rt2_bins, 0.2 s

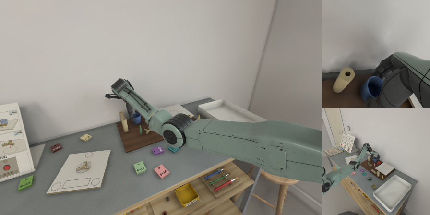R 841 209 50, 0 0 -100, 71 -70 0, 52, tips 20 19 149, 31 90 150, 8 89 150, -13 48 80. Base. Camera 77 376 500, 81 -36 -46, -43 -90 -5

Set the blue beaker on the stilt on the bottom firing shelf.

0 128 128 128 128 128 128 178 129 138 127 128 125 127 128 125 127 128 128 125 128 128 128
